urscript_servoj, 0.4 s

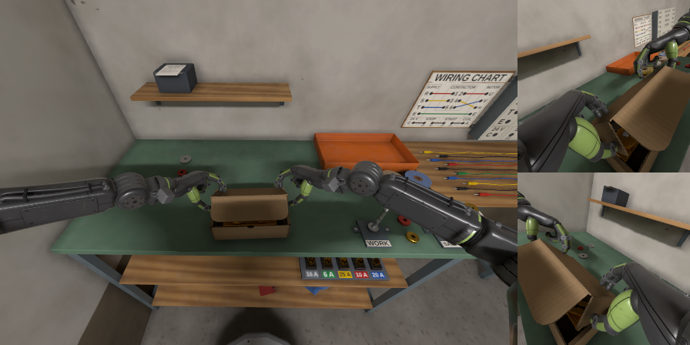R joints 51 54 -60 110 75 -38 23, 487 -102 136, -2 49 -87, 85 47 24, 50, tips 15 15 124, 24 81 125, 6 79 125, -10 41 63, -21 40 57. L joints 92 57 -115 110 78 -9 35, 485 108 129, 0 -50 -86, -84 47 -27, 51, tips 15 -14 125, 24 -80 126, 7 -80 125, -10 -40 66, -21 -39 60. Torso joints 472. Base. Camera 106 -3 595, 72 -3 -69, -5 -100 0
servoj([0.8820, 0.9463, -1.0440, 1.9166, 1.3087, -0.6552, 0.3948]) # right
rq_move(121) # right
set_thumb([0.015, 0.015, 0.124]) # right
set_index([0.024, 0.081, 0.125]) # right
set_middle([0.006, 0.079, 0.125]) # right
set_ring([-0.010, 0.041, 0.063]) # right
set_little([-0.021, 0.040, 0.057]) # right
servoj([1.6079, 0.9862, -2.0136, 1.9188, 1.3527, -0.1593, 0.6175]) # left
rq_move(119) # left
set_thumb([0.015, -0.014, 0.125]) # left
set_index([0.024, -0.080, 0.126]) # left
set_middle([0.007, -0.080, 0.125]) # left
set_ring([-0.010, -0.040, 0.066]) # left
set_little([-0.021, -0.039, 0.060]) # left
set_torso([0.472])
set_base([0.000, 0.000, 0.0000])

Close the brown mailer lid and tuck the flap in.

servoj([1.0718, 0.9269, -1.0258, 2.1927, 0.9966, -1.1457, 0.9160]) # right
rq_move(118) # right
set_thumb([0.015, 0.014, 0.124]) # right
set_index([0.024, 0.080, 0.125]) # right
set_middle([0.006, 0.081, 0.125]) # right
set_ring([-0.010, 0.041, 0.066]) # right
set_little([-0.022, 0.040, 0.059]) # right
servoj([1.6066, 0.9843, -2.0148, 1.9163, 1.3536, -0.1579, 0.6169]) # left
rq_move(123) # left
set_thumb([0.017, -0.016, 0.124]) # left
set_index([0.023, -0.080, 0.125]) # left
set_middle([0.006, -0.080, 0.125]) # left
set_base([0.000, 0.000, 0.0001])
